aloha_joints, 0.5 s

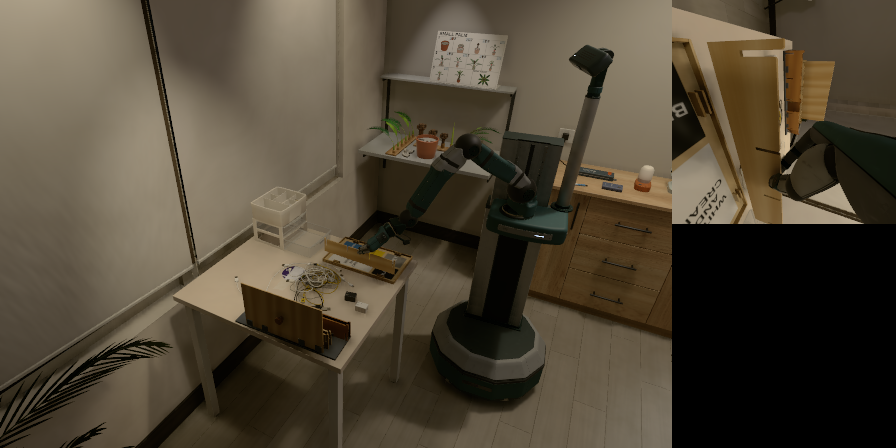R joints 53 46 103 -29 -62, 450 -550 107, -9 -76 -64, 99 -14 3, 0, tips 16 38 124, 17 53 125, 7 45 64. Torso joints 583. Base. Camera 1911 8 1151, -78 -36 -51, -41 91 0
[0.921, 0.805, 1.796, -0.512, -1.075, 0.00, 0.016, 0.038, 0.124, 0.017, 0.053, 0.125, 0.007, 0.045, 0.064, 0.583, 0.000, 0.000, 0.000]

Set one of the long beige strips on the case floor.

[0.920, 0.844, 1.784, -0.539, -1.075, 0.00, 0.017, 0.043, 0.122, 0.018, 0.048, 0.123, 0.007, 0.044, 0.065, 0.583, 0.000, 0.000, 0.000]
